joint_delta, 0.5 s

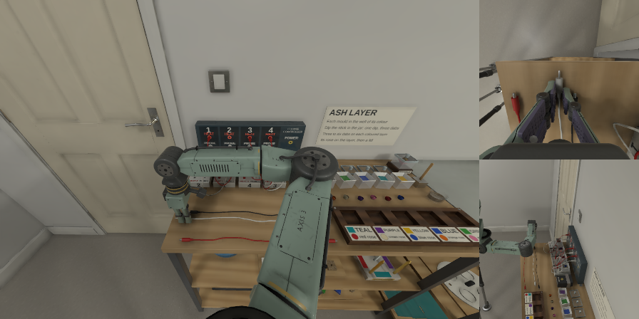R joints 33 102 -89 119 101 -84 -5, 603 203 818, 0 3 -100, 100 0 0, 10. Torso joints 593. Base. Camera 243 2 1338, 81 1 -59, 2 -100 0

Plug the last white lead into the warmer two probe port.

R496528586438532431258490 T501 B500500500
